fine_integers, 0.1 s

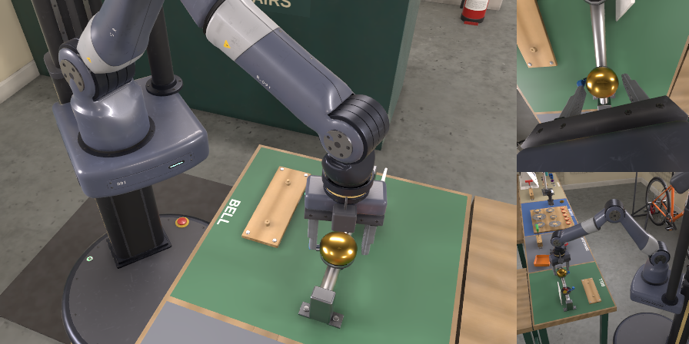R 584 225 940, 1 0 -100, 60 80 1, 70. Base. Camera 951 -97 1537, -65 33 -68, 47 88 -3
58362,22462,94014,9962,29731,108,6952,0,0,0

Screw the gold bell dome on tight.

58340,22483,93918,2749,31266,109,6952,-4,-6,1
